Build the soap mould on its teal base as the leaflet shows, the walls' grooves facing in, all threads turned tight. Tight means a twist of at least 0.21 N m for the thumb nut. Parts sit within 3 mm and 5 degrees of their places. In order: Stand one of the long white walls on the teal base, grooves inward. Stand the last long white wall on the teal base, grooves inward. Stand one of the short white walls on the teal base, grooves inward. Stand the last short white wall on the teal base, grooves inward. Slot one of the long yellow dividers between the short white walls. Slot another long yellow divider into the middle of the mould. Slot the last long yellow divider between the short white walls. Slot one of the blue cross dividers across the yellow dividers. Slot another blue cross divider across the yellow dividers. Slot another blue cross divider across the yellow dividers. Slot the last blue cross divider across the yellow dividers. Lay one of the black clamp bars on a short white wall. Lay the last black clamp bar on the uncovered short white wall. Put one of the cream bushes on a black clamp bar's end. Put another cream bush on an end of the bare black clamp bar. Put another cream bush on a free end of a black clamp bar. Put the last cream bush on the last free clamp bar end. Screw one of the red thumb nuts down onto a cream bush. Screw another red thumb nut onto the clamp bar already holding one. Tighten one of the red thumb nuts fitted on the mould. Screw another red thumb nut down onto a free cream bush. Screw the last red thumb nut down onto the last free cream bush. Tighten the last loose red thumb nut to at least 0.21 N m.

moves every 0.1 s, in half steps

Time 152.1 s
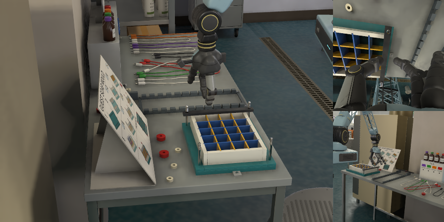C527 R528686640503600506477495597025t500475676i530619662m500524678r470617663e591522644

R388482560500448500500i500505496
R384492563499448502500i500503497r500504497e442524568
R390496561499444502500r500502498
R392498560498438504500
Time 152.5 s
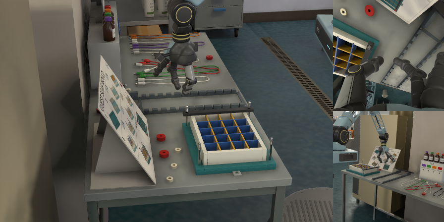C527 R505684652501600507443495582025t500475676i530624658m500524678r470624657e580527657

R396500557498436504500
R396500557496436503500
R396500557497436501500
R392502560497436501500
